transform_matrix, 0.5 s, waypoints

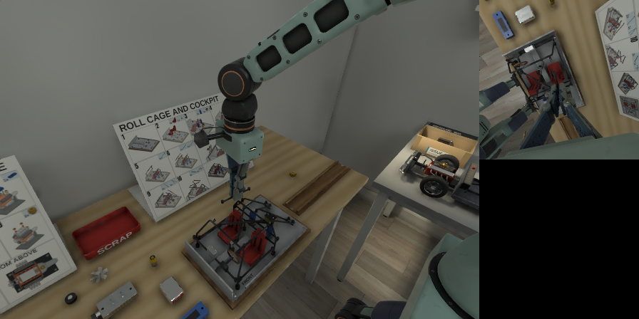R 494 118 168, 0 0 -100, 99 -13 0, 3. Base. Camera 170 442 596, 57 -58 -59, -69 -72 4
matrix: 0.131 0.991 -0.001 0.494 0.991 -0.131 0.001 0.118 0.001 -0.001 -1.000 0.168; gripper: 0.003
base: 0.000 0.000 0.000

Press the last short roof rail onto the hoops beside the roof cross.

matrix: -0.004 1.000 0.004 0.499 1.000 0.004 0.004 0.144 0.004 0.004 -1.000 0.139; gripper: 0.000
